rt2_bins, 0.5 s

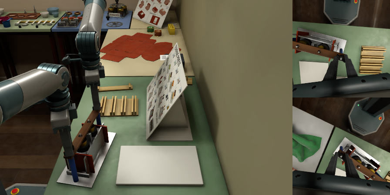R 495 -200 158, 0 0 -100, -32 95 0, 24. L 532 50 158, 0 1 -100, -26 97 0, 24. Base. Camera 780 -819 758, -5 84 -54, 100 5 -1

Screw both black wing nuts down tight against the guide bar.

0 128 127 128 128 128 147 175 128 128 128 128 128 146 175 128 128 128
